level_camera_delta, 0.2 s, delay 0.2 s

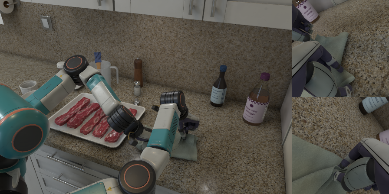R 163 664 748, 8 97 -24, 61 14 78, 0, tips 17 47 121, 17 61 122, 7 34 72, -8 28 64, -17 31 56. L 39 676 653, 10 99 -10, -93 6 -38, 13, tips 15 -25 122, 15 -70 123, 6 -36 87, -9 -32 78, -18 -32 70. Camera 698, 0 53 85, 100 0 0

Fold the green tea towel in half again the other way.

R501500499500500500501t504530480i504471488m501499498r500500498l501500501 L500507499500500500499t500500500i500500500m500500500r500500499l501499500
